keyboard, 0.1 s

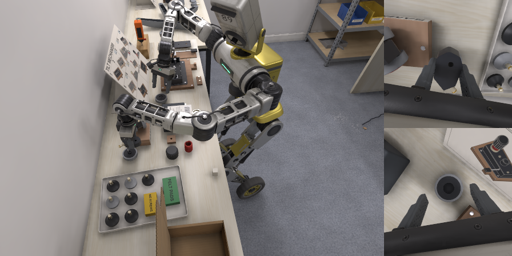R -183 821 980, -19 94 -29, -84 0 54, 76. L -268 801 621, -6 100 -1, -3 -1 -100, 41. Base. Camera 893, -2 76 65, 100 3 0

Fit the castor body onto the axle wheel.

R> f1 L> a1 w2 e8 x10
